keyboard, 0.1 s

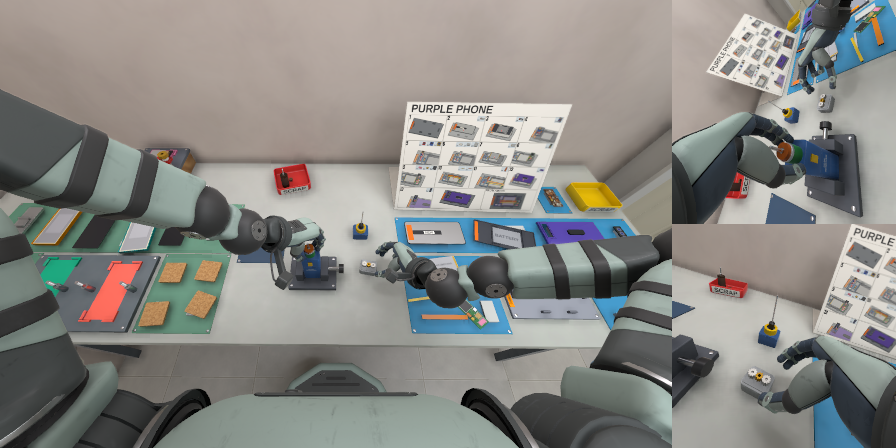R 110 573 280, -55 83 11, 20 0 98, 46, tips 13 10 105, 20 69 106, 5 68 105, -8 34 55. L -59 494 270, 2 100 2, -72 3 -70, 29, tips 12 -17 104, 20 -58 105, 5 -59 105, -8 -36 47. Base. Head 0 55. Camera 621, 0 82 57, 100 0 0

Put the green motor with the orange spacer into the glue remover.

R> x1 L> a1 r7 x1 thumb 0 -1 0 ring 0 1 2
